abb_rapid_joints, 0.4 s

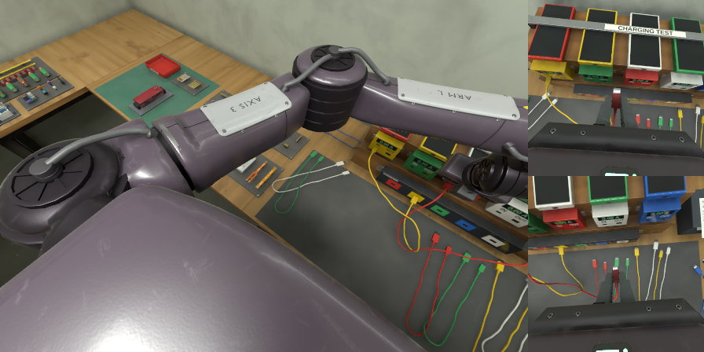R joints 101 66 -101 108 -73 -9 130, 529 -313 1018, 34 1 -94, 0 -100 0, 11. L joints 89 -12 -90 60 -77 -34 158, 594 -138 1020, 56 0 -83, 0 -100 0, 14. Torso joints 777. Base. Camera 109 39 1472, 40 33 -85, 63 -78 -1
T_ROB_R: MoveAbsJ [100.6,66.3,-100.6,107.7,-72.6,-9.2,130.1], vmax, fine, tool0;
T_ROB_R: g_MoveTo 10.8;
T_ROB_L: MoveAbsJ [88.8,-11.6,-90.2,60.2,-77.3,-33.7,158.2], vmax, fine, tool0;
T_ROB_L: g_MoveTo 14.3;
Set_torso [776.6];
Set_base [0.0,0.0,0.0];

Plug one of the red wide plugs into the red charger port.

T_ROB_R: MoveAbsJ [100.4,65.8,-100.4,107.9,-72.7,-9.4,130.8], vmax, fine, tool0;
T_ROB_R: g_MoveTo 0.0;
T_ROB_L: MoveAbsJ [88.5,-10.1,-90.1,62.6,-77.7,-34.3,159.1], vmax, fine, tool0;
T_ROB_L: g_MoveTo 0.0;
Set_base [0.0,0.1,0.0];
